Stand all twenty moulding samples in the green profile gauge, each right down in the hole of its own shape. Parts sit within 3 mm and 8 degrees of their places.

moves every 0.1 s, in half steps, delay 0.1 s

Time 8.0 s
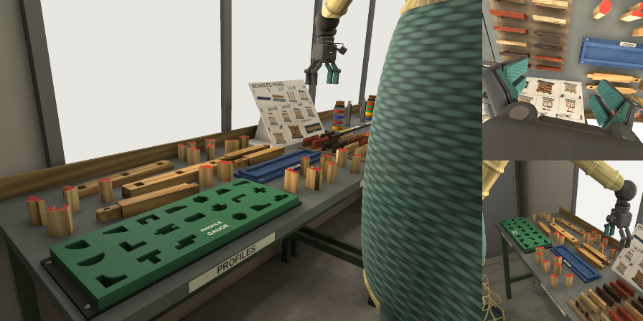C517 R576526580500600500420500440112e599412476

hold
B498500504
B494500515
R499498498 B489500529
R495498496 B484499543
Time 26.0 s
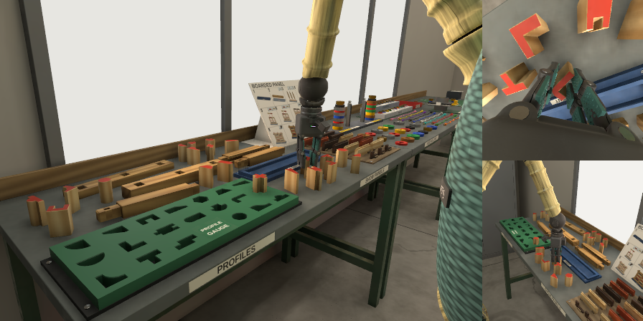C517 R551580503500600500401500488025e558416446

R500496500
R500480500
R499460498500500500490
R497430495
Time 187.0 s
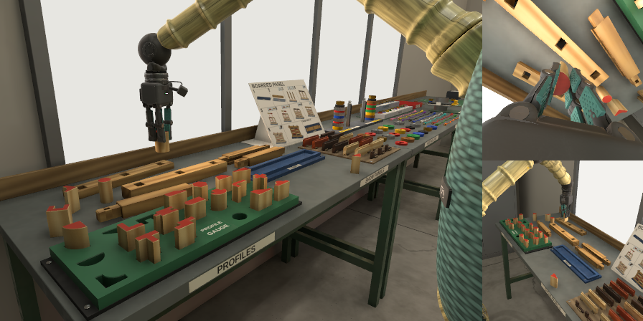C517 R439556478500600501474501403020e544439466

R488502380497460499500
R491500381500460500500
R490502379500462500500
R489502378498462501500e478500466
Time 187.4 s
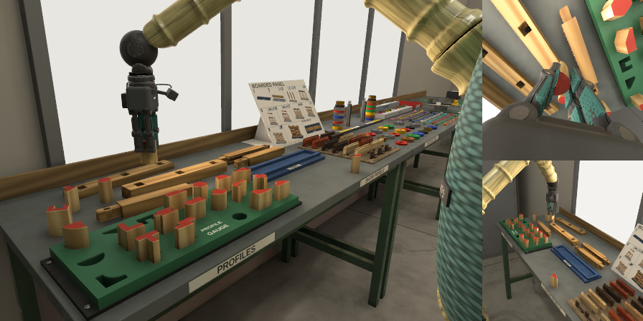C517 R437556451500600501504501400020e540436457

R488504380498462501500e477504469
R489504382499462498500e475504464
R490504379499462498500e470504459
R490504379498462501500e471506456
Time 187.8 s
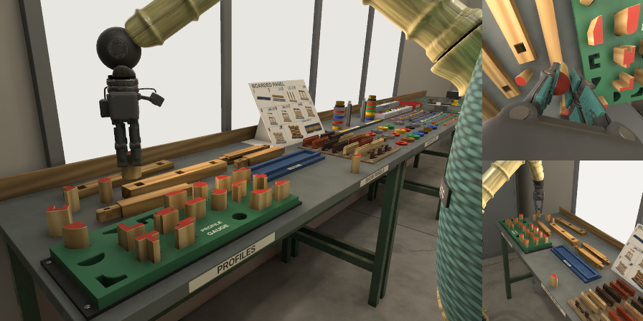C517 R435557424501600500533500406020e534437448

R490504379498460501500e470508455
R490504379500460500500e467514454
R488506380500464500500
R488508380498468501500
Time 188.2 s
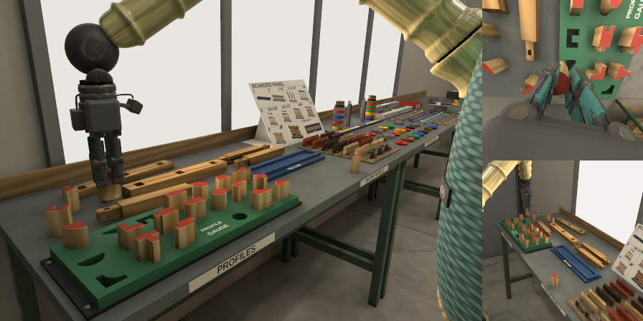C517 R433558401500600501557500418020e529439440

R491504386498474501500
R493504398500482500500
R493504420500490500500e478514457
R496504448
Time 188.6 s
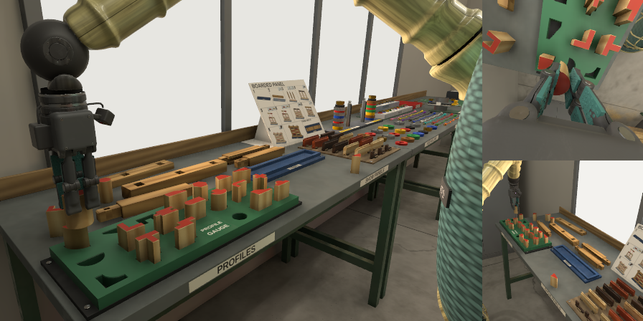C517 R431559373500600501573500432020e521442425

R497500472
R499498489498500501500
hold
hold
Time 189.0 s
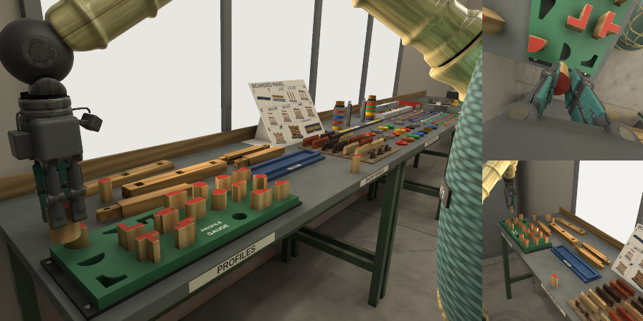C517 R430559368500600500574500432020e520443423

R501500502
hold
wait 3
R501500502
hold
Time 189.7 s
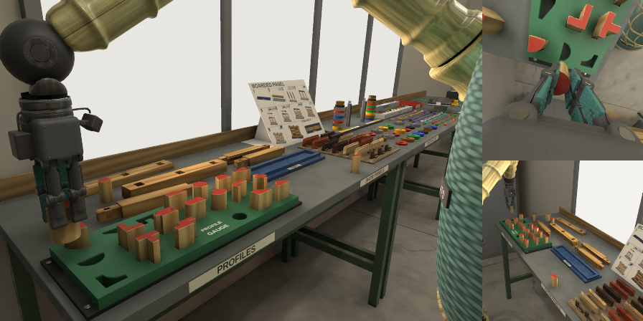C517 R430560368500600500573500432020e520443423

hold
hold
R511504512
R522514525
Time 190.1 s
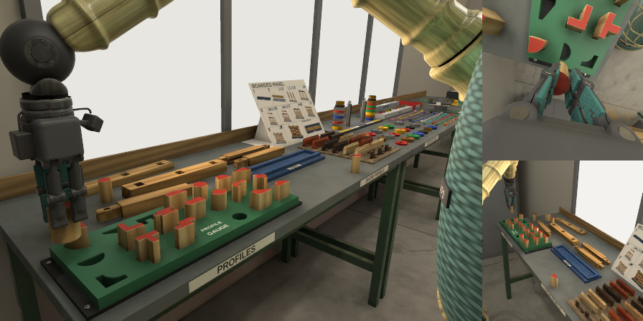C517 R431560369500600500573500432020e521442424

R526532529
R524550526500498500500
R514554513
R503548505
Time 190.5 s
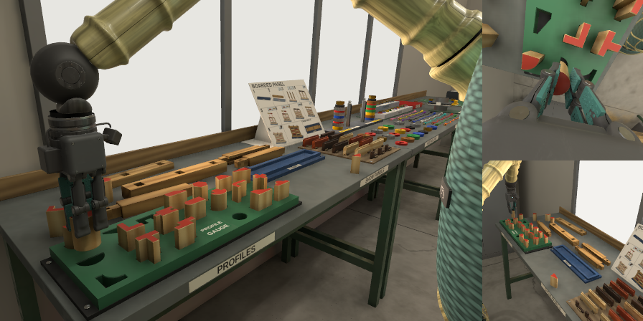C517 R436570375500600500574500433020e520444427

R500536500
R502530499e487518502
R501528502
R501526502
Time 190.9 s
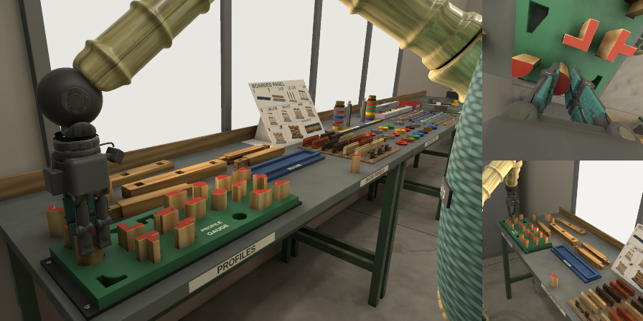C517 R436577374500600500574500433020e518448427

R501514502
hold
hold
R501502502501500497510
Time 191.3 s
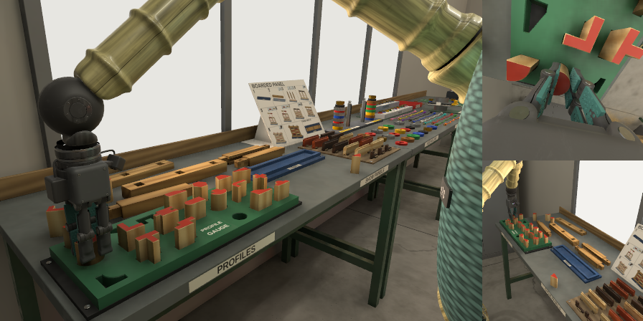C517 R436578374500600500574500433020e517448427

R501500502502500499509
R500496500
R502490499
R502478499
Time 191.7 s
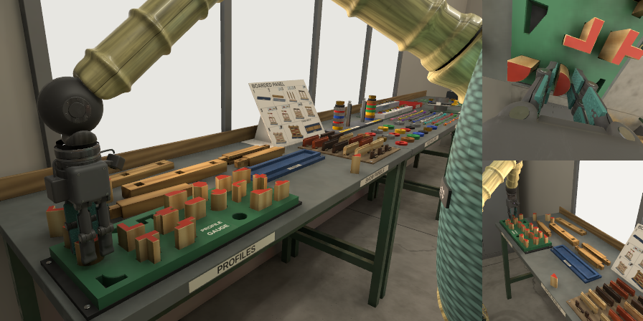C517 R436578374500600500574500433029e517448426

R498464501
R489448510500492500500
R480440522500482500500
R461454542499462498500
